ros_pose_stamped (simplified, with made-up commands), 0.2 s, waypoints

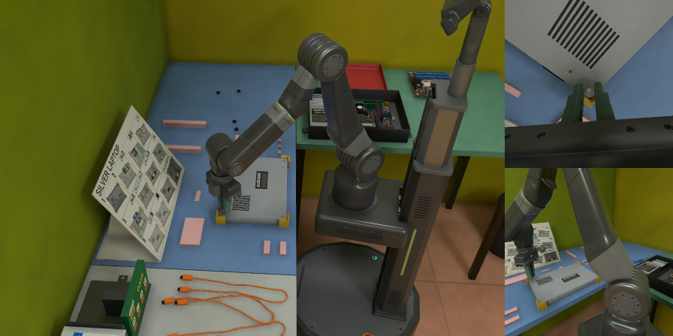R 439 255 52, -1 0 -100, -82 57 1, 14. Base. Camera 95 1314 1151, 18 -74 -65, -97 -24 0
pose: {position: {x: 0.4389, y: 0.2550, z: 0.0516}, orientation: {x: 0.463, y: -0.886, z: -0.003, w: 0.002}}
gripper: {position: 0.0138}
base: {forward: 0.0000, left: 0.0000, turn_left: 0.000}

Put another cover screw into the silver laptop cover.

pose: {position: {x: 0.4396, y: 0.2550, z: 0.0570}, orientation: {x: 0.464, y: -0.886, z: -0.004, w: 0.002}}
gripper: {position: 0.0178}
base: {forward: -0.0002, left: 0.0001, turn_left: 0.000}
